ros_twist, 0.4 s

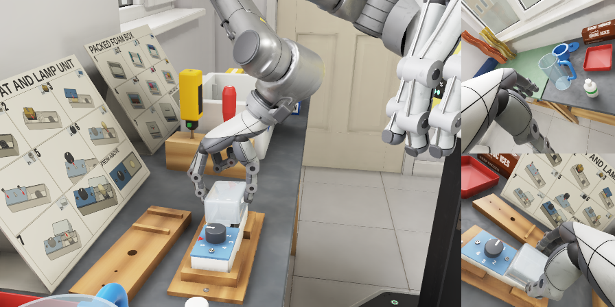R 556 -132 84, -1 6 -100, 68 -73 -5, 52, tips 13 16 134, 26 84 135, 7 85 135, -11 47 60. L 618 270 339, 0 0 -100, -100 0 0, 104, tips 9 10 133, 25 -112 135, 6 -113 135, -11 -113 131. Base. Camera 947 449 443, -52 -76 -38, -82 57 0

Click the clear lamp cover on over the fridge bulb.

right_twist: {linear: {x: 0.000, y: -0.010, z: -0.002}, angular: {x: -0.07, y: -0.03, z: 0.02}}
right_gripper: {position: 0.038}
right_thumb: {thumb_x: 0.000, thumb_y: 0.000, thumb_z: 0.000}
right_index: {index_x: 0.000, index_y: 0.000, index_z: 0.000}
right_middle: {middle_x: 0.000, middle_y: 0.000, middle_z: 0.000}
right_ring: {ring_x: 0.000, ring_y: 0.000, ring_z: 0.000}
left_twist: {linear: {x: 0.000, y: 0.000, z: 0.000}, angular: {x: 0.00, y: 0.00, z: 0.00}}
left_gripper: {position: 0.104}
left_thumb: {thumb_x: 0.000, thumb_y: 0.000, thumb_z: 0.000}
left_index: {index_x: 0.000, index_y: 0.000, index_z: 0.000}
left_middle: {middle_x: 0.000, middle_y: 0.000, middle_z: 0.000}
left_ring: {ring_x: 0.000, ring_y: 0.000, ring_z: 0.000}
cmd_vel: {linear: {x: 0.000, y: 0.000}, angular: {z: 0.000}}
